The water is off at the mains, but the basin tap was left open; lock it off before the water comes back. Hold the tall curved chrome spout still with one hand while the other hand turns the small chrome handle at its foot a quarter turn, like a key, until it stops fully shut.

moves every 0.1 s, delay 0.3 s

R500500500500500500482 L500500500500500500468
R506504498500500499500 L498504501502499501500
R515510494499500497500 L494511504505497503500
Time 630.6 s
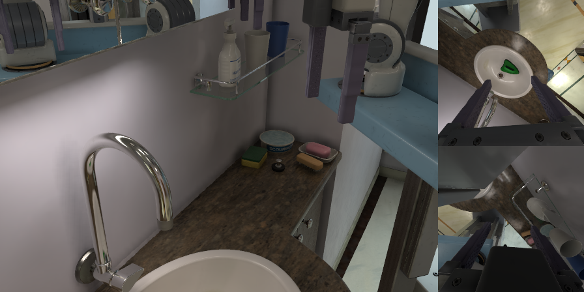C528 R517550488500600500474500596080e585473465 L535555375500600500526500404080e606473377

R526519488499499496500 L488522507510494505500
R533528480499497495500 L482532510513492508500
R531534472500492496500 L478539512516491509500
R524538465501487498500 L476541514517490510500
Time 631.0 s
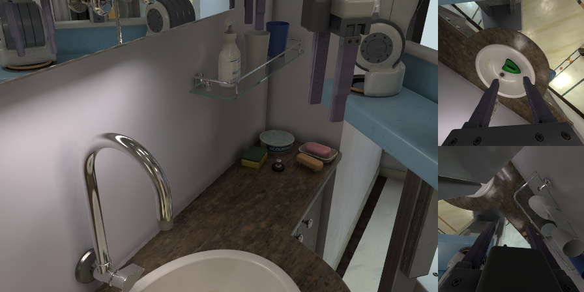C528 R520552487502600500474501596062e586473465 L534557376498600503528504404048e606473377

R511537462502483501500 L474542514518490510500
R499534460503481503500 L473543514518490510500
R486530459502480505500 L472545514517490510500
R478528456501480507500 L471545514517489510500
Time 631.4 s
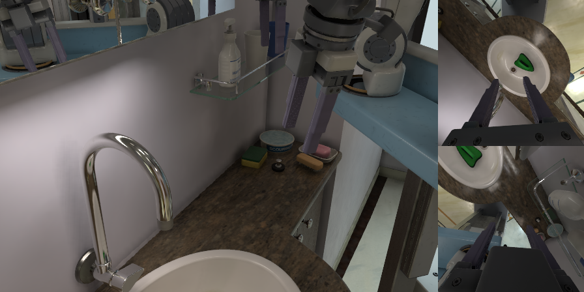C528 R529564477506600501464501593062e592473464 L526570380487597521537525410048e599473376

R472527455500482509500 L471546514517489510500
R468525453499484510500 L470546513517489510500
R465523452498486511500 L469547513517490511500
R463522452496488512500 L467547513517490511500
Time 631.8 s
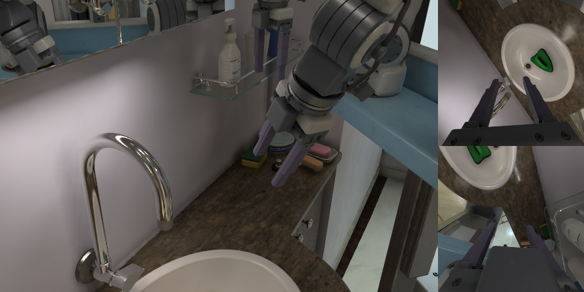C528 R525575463499600504443496582062e589473467 L517586385473588538543547423048e585475373

R462520452495490513500 L467547514518489511500
R461519451494492513500 L466547513518489511500
R461518450492493513500 L465547513517489511500
R461517449491494513500 L464546513517489512500
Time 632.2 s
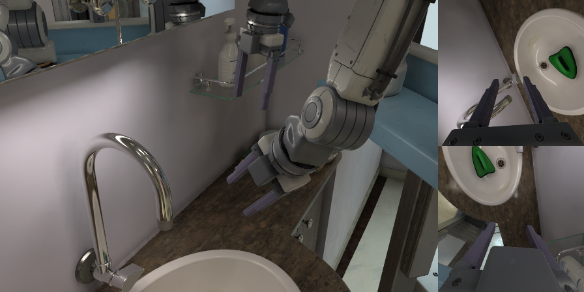C528 R514583446486599501431489572062e577473465 L506602390458575551545566440048e564485366

R462516449489495513500 L464546514517490512500
R462515448488496514500 L464545514518490511500
R464515448486497514500 L463545513518490511500
R465514448485498514500 L463544513518489511500
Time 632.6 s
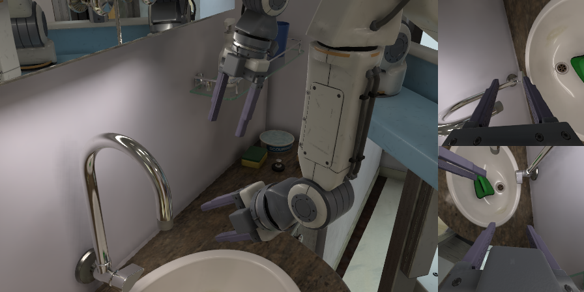C528 R501589429472595491427485567062e565475458 L495619394443558558542581460048e542506360

R468514449483498513500 L464544512518489511500
R471513451482499512500 L464543512518490511500
R476513454481500511500 L464542511519490511500
R480512459480500509500 L463541511519490511500
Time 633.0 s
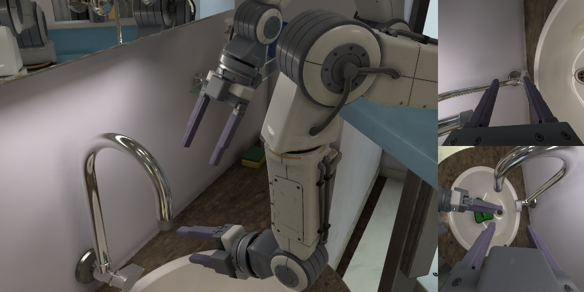C528 R488595411458587475427484567062e554479450 L482635398430538560535592483048e528533359

R484512467481500508500 L466537510518490510500
R488511474482500506500 L470532508515491509500
R492509481485501504500 L476524507513493508500
R495506487488501503500 L481517505510495506500
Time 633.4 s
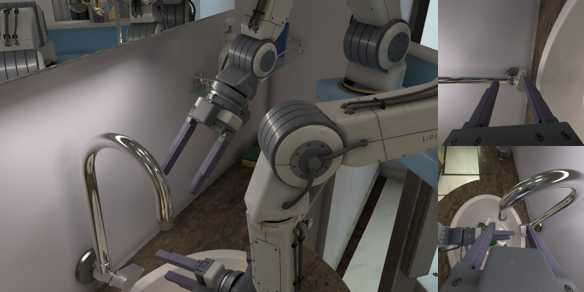C528 R480599396448574457429490569062e543486442 L470650401419517556525597506048e525563365

R497504492 L488510504507497504500
R499502497496500501500
L498501502
R500500500
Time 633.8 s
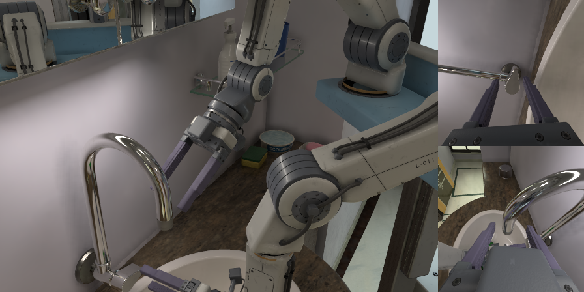C528 R477602389444563446430499571062e536493438 L462659403414502551515596522048e529584371

hold
hold
R497505494 L495500503
R491512486 L486500507499500501500
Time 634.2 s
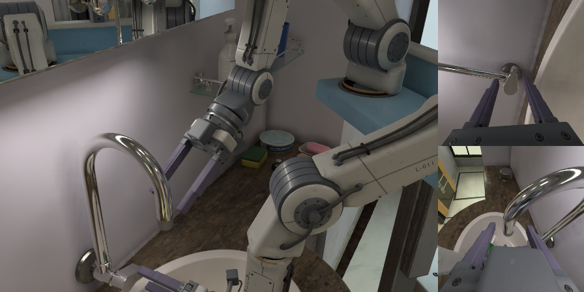C528 R477603389444561444430500571062e534495437 L461660403413500550514596524048e530588372

R488517481 L479500511
R487516483500500500478 L476500513499499501500
R491511488 L479500512
L483500509
L490500506
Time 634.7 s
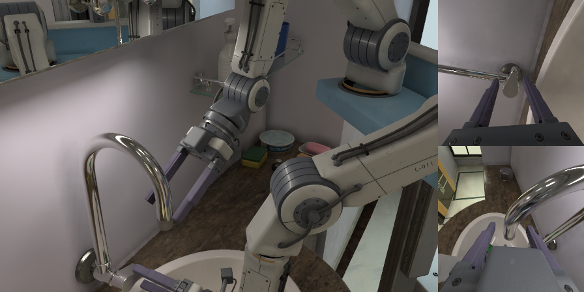C528 R475606385444561444430500571062e532498434 L457660405413500550513596523048e531589374

hold
R500500500
R500500500500500500460 L500500500500500500460
L500500500500500500460
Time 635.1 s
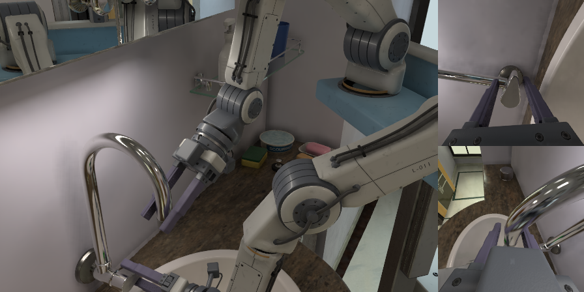C528 R473609382444561444430500571040e530501432 L451660409413500550513597523048e532591377

L500500500500500500469
hold
hold
hold
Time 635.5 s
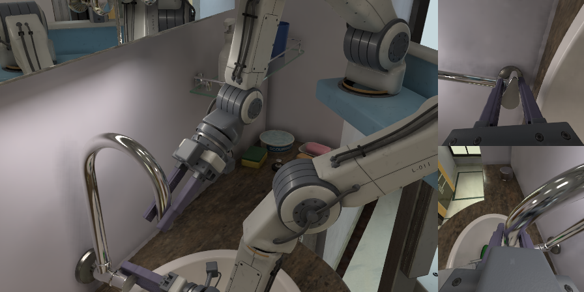C528 R472609382444561444430500571026e530501432 L451660409413500549513597523029e532591377

hold
L500499500501500499500
L499498499506500497500
L499496499512500493500
L499495499517500490500
L499494498521500488500
L499494498522500487500
L498494498522500487500
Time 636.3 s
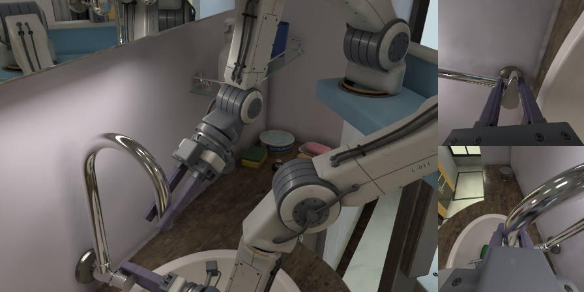C528 R472609382444561444430500571026e530501432 L451660409413500549515595527029e532591377

L498494497522500487500
L498494497522500487500
L498494497522500487500
L498495496522500487500
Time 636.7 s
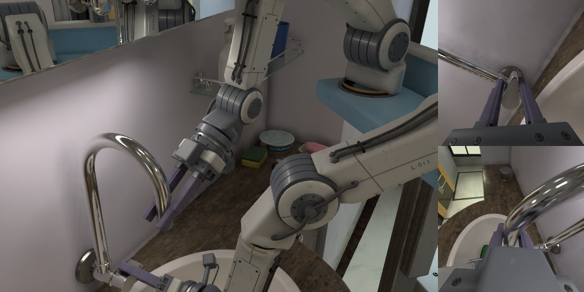C528 R472609382444561444430500571026e530501432 L450658408413500549528583549029e531589377

L498495496522500487500
L497495496522500487500
L497496496522500488500
L497496495522500488500
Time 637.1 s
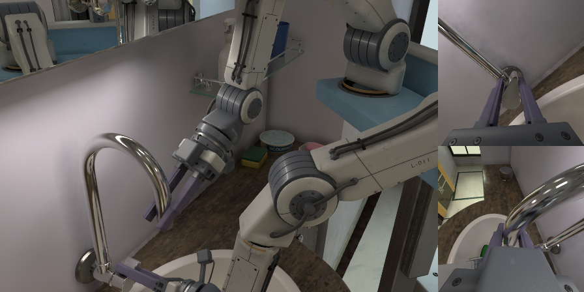C528 R472609382444561444430500571026e530501432 L450656407413500549539563568029e530587376

L497496495522500488500
L497497495523500487500
L497497495523500487500
L497498495522500488500
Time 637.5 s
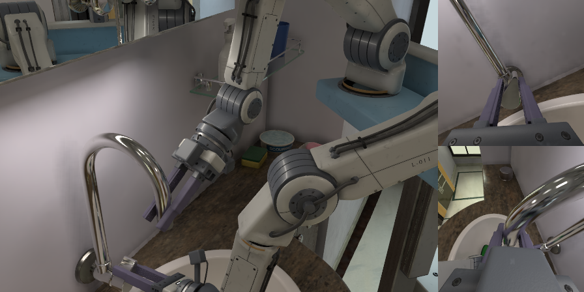C528 R472609382444561444430500571026e530501432 L449655406413500549546537581029e530586375

L497498495522500488500
L497498495522500488500
L497499495523500488500
L497499495522500488500
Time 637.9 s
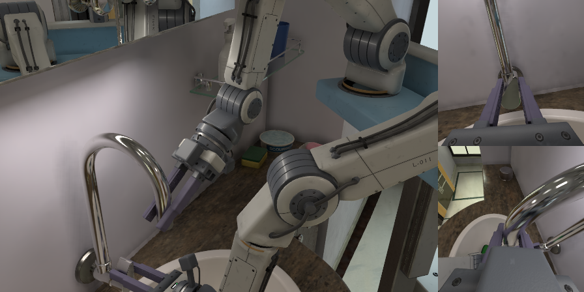C528 R472609382444561444430500571026e530501432 L448655404413500549549508587029e529586374

L497499496518500490500
L498499497514500493500
L499500498508500496500
L499500498
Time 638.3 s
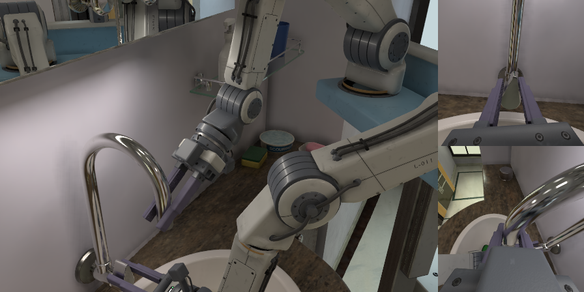C528 R472609382444561444430500571026e530501432 L447654403413500550548479585029e530586373

L499500498504500498500
hold
hold
L499500498504500498531
hold
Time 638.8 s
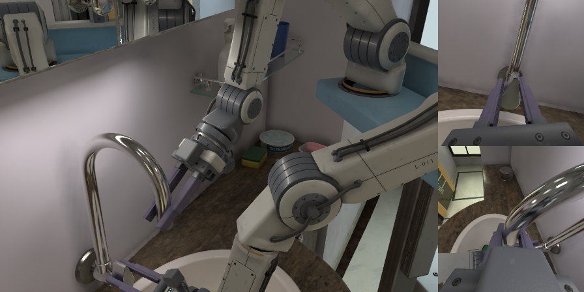C528 R472609382444561444430500571026e530501432 L447654402413500550547468582029e530586372

L499500499503500499500
hold
R501500499500500500540 L502500500
R501500499500500500540 L510500495
R502498502501500500527 L520498489
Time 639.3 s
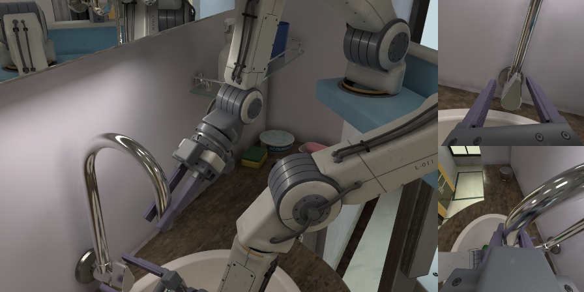C528 R472609382444561444430500571026e530501432 L446654402413500550547466582060e530586372

R509490510501500499500 L535494480
R519481519502500498500 L546489474
R532477531503500497500 L551481471
R540478538504500496500 L549476472
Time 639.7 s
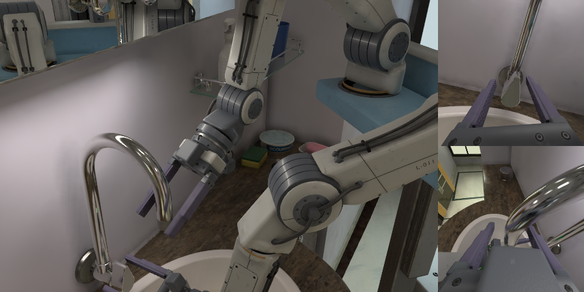C528 R473609382444561445430500571070e530501432 L449654400413500549546465581060e529585371

R541484538504500496500 L539475478
R535490533504500496500 L528479484
R522496521 L515486491
R511498510 L507493496
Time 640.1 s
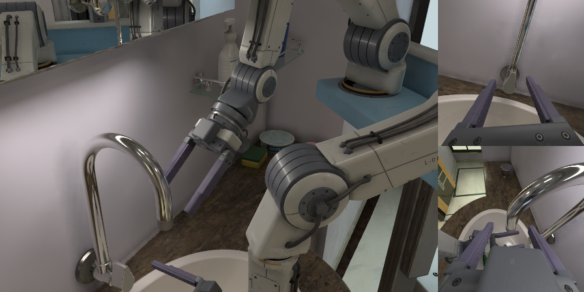C528 R482602391446565447430500571070e537492438 L465649391413500549546465582060e528576361

hold
hold
R500500500
hold
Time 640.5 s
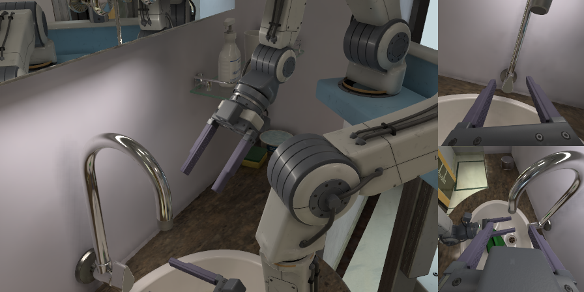C528 R491600400448568449430500571070e543486443 L472643387413500549546465581060e528570355

hold
hold
hold
hold
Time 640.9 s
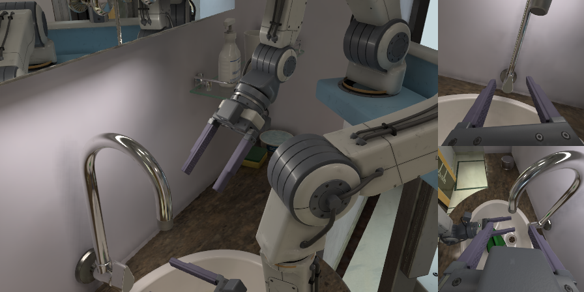C528 R491599400448568449430500571070e543486444 L473643387413500550546465581060e528570355

hold
hold
hold
hold
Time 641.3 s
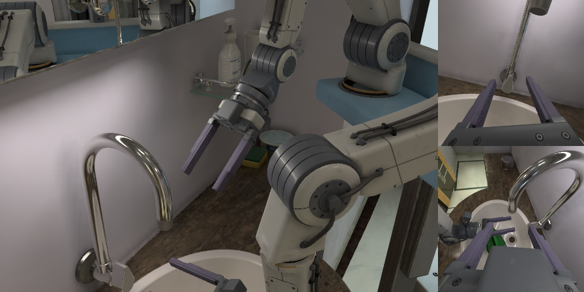C528 R491599400448568449430500571070e543486444 L473643387413500550547465581060e528570355

hold
hold
hold
hold
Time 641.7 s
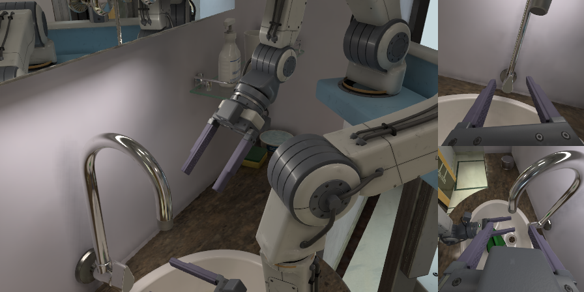C528 R491599400448568449430500571070e543486444 L473643387413500550547465581060e528570355

hold
hold
hold
hold
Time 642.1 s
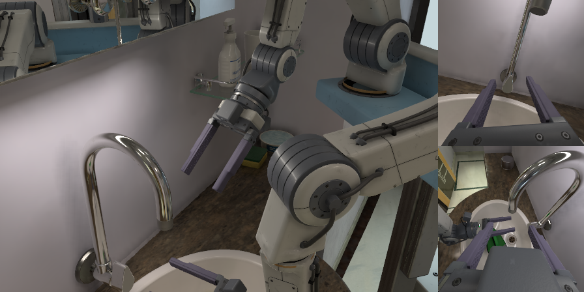C528 R491599400448568449430500571070e543486444 L473643387413500550547465581060e528570355

done
